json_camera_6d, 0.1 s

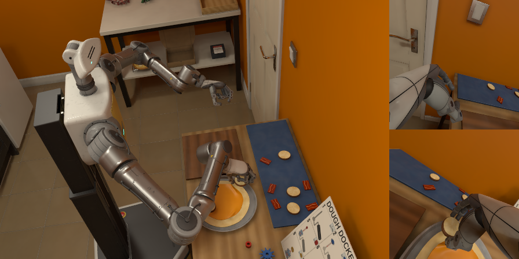R 194 214 1576, 16 70 70, 99 -8 -15, 50, tips 13 17 134, 26 83 135, 7 83 135, -11 44 68. L 147 -127 1816, 40 92 -7, -90 37 -23, 17, tips 16 -27 123, 18 -74 124, 7 -47 80, -11 -43 71. Base. Camera 1330, -12 -71 -70
{"right": {"position": [0.194, 0.214, 1.576], "rotation": [0.050, -0.711, 0.701, 0.986, -0.079, -0.150], "gripper": 0.050, "thumb": [0.013, 0.017, 0.134], "index": [0.026, 0.083, 0.135], "middle": [0.007, 0.083, 0.135], "ring": [-0.011, 0.044, 0.068]}, "left": {"position": [0.147, -0.127, 1.816], "rotation": [0.183, -0.153, -0.971, -0.900, 0.373, -0.228], "gripper": 0.017, "thumb": [0.016, -0.027, 0.123], "index": [0.018, -0.074, 0.124], "middle": [0.007, -0.047, 0.080], "ring": [-0.011, -0.043, 0.071]}, "base": [0.000, 0.000, 0.000]}

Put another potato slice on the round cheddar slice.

{"right": {"position": [0.148, 0.229, 1.570], "rotation": [0.077, -0.706, 0.704, 0.989, -0.035, -0.143], "gripper": 0.035, "thumb": [0.013, 0.021, 0.133], "index": [0.025, 0.081, 0.135], "middle": [0.007, 0.081, 0.135], "ring": [-0.011, 0.044, 0.068]}, "left": {"position": [0.147, -0.127, 1.816], "rotation": [0.183, -0.152, -0.971, -0.899, 0.373, -0.228], "gripper": 0.017, "thumb": [0.016, -0.027, 0.123], "index": [0.017, -0.074, 0.124], "middle": [0.006, -0.047, 0.080], "ring": [-0.011, -0.043, 0.071]}, "base": [0.000, 0.000, 0.000]}
